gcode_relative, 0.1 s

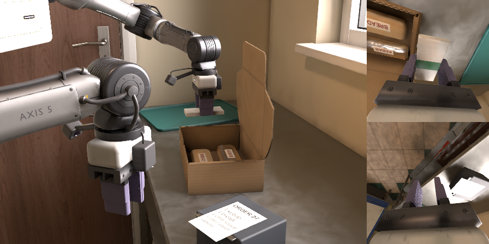R 454 -273 163, 0 0 -100, 12 99 0, 30. L 421 365 121, 0 0 -100, -43 90 0, 48. Base. Camera 704 -791 466, -27 91 -31, 96 28 -2

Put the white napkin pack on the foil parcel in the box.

T2 G91 G1 X11.6 Y-19.4 Z0.4 A-0.1 B-0.2 C-0.6 S44.4
